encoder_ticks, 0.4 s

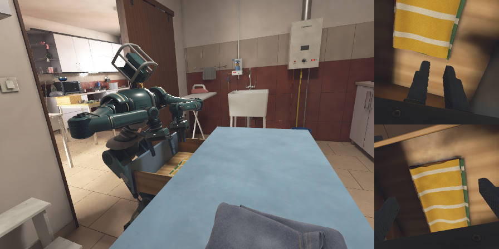R joints 84 71 -85 134 -102 85 -27, 361 -256 805, 19 1 -98, -98 -1 -19, 110. L joints 78 16 -85 116 72 -98 8, 346 1 779, 13 1 -99, -99 0 -13, 20. Torso joints 244. Base. Camera 848 -990 1172, -41 88 -25, 91 40 -8
3001,2857,1076,3576,889,3017,1740,110,2933,2233,1076,3373,2872,933,2140,20,244,0,0,2048

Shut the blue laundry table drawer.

3056,2895,1133,3492,988,3076,1615,110,2955,2235,1118,3353,2941,907,2120,20,244,0,0,2048
